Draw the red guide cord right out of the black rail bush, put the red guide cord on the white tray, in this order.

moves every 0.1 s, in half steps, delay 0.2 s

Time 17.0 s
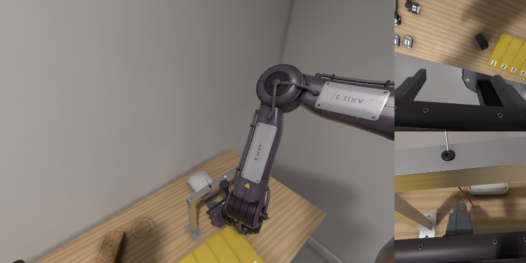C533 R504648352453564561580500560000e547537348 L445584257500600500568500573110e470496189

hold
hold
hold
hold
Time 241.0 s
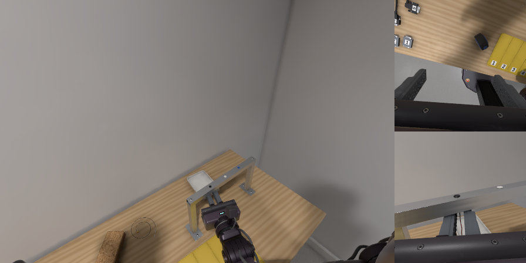C533 R504628356470497595596500530011e596613286 L445584257500600500568500573110e470495189

R504500499
hold
R504502499
R504504499
R504506499500500500500
R504510499
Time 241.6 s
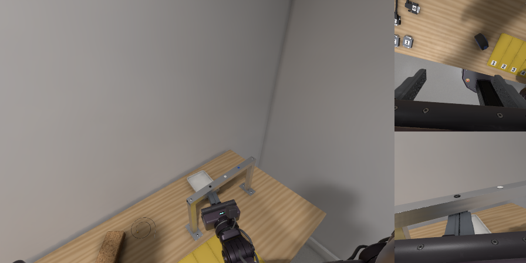C533 R504628356470497595595500530000e596613286 L445584257500600500568500573110e470495189

hold
hold
hold
hold
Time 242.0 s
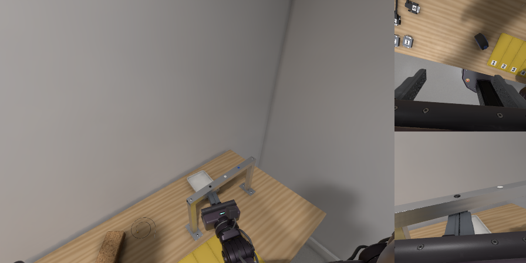C533 R504628356470496595595501530000e596613286 L445584257500600500568500573110e470495189

hold
hold
hold
hold
hold
hold
hold
hold
hold
hold
hold
hold
hold
hold
hold
hold
hold
hold
hold
hold
hold
hold
hold
hold
hold
hold
hold
hold
hold
hold
hold
hold
hold
hold
hold
hold
hold
hold
hold
hold
hold
hold
R504510499
hold
hold
hold
hold
hold
hold
hold
hold
hold
hold
hold
R504512499
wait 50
R504512499
hold
hold
hold
hold
hold
hold
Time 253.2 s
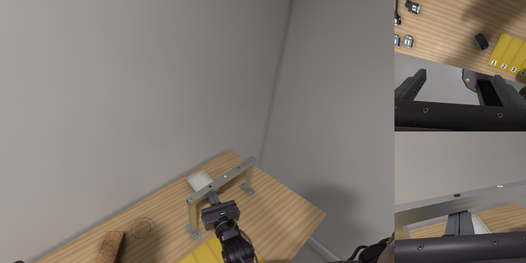C533 R504628356470496595596501530000e596613286 L445584257500600500568500573110e470495189

hold
hold
hold
hold
hold
hold
hold
hold
hold
hold
hold
hold
hold
hold
hold
hold
hold
hold
hold
hold
hold
hold
hold
hold
hold
R504512499
hold
hold
hold
hold
hold
hold
hold
hold
hold
hold
hold
hold
hold
hold
hold
hold
hold
hold
hold
hold
hold
hold
hold
hold
hold
hold
hold
hold
hold
hold
R504512499
hold
hold
hold
hold
hold
hold
hold
hold
hold
hold
hold
hold
hold
hold
hold
hold
hold
hold
hold
hold
hold
hold
hold
hold
hold
hold
hold
hold
R504512499
hold
hold
hold
hold
hold
hold
hold
hold
hold
hold
hold
hold
hold
hold
hold
hold
hold
hold
hold
hold
hold
hold
hold
hold
hold
hold
hold
hold
R504514499
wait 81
